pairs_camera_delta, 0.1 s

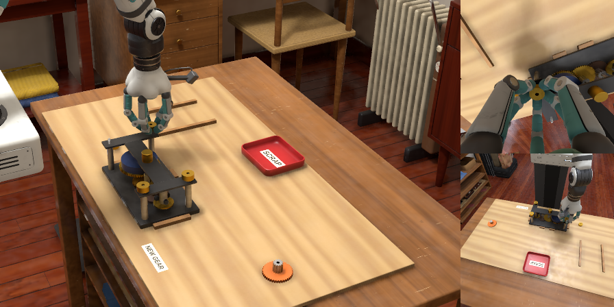R -183 -65 1756, -1 85 53, -75 34 -57, 18, tips 0 -18 146, 17 -5 146, 10 14 146, -10 13 146, -17 -5 146. Base. Camera 1748, 1 -85 -53

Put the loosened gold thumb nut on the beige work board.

position x=-1 y=-15 z=-7 rotation rx=-0.1 ry=+4.7 rz=+2.9 grip=-15 thumb thumb_x=+0 thumb_y=+20 thumb_z=-12 index index_x=-29 index_y=+4 index_z=-19 middle middle_x=-18 middle_y=-21 middle_z=-19 ring ring_x=+20 ring_y=-19 ring_z=-18 little little_x=+27 little_y=+4 little_z=-18 | base forward=+0 left=+0 turn_left=+0.0
